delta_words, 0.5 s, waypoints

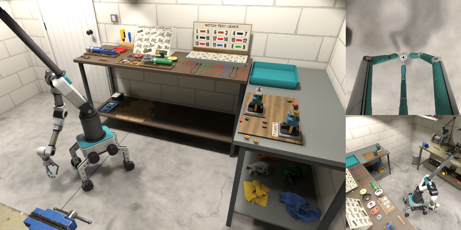R -1173 1620 1498, 0 100 0, -87 0 -49, 37, tips 0 -25 200, 21 12 200, -21 13 199. Base. Camera 1658, -1 54 84, 100 2 0

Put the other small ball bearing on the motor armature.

R right 1 down 31 near 1 close 1t500500500i500500500m500500500 B500500500
